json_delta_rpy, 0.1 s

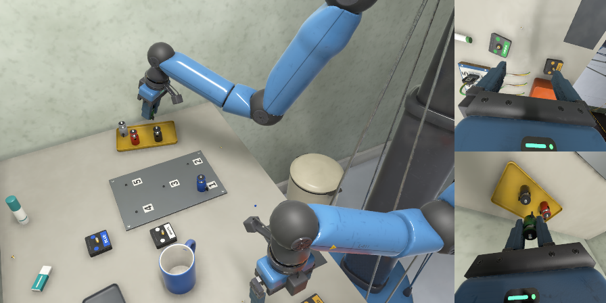R 240 -720 118, 10 -31 -94, 97 25 2, 27. L 457 -60 133, 0 0 -100, -95 32 0, 94. Base. Camera 779 92 834, -54 -49 -69, -67 75 0

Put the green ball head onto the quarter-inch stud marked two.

{"right": {"position": {"x": 1.1, "y": 8.6, "z": 0.7}, "rotation": {"roll": -3.0, "pitch": 2.3, "yaw": 7.6}, "grip": 0.00}}
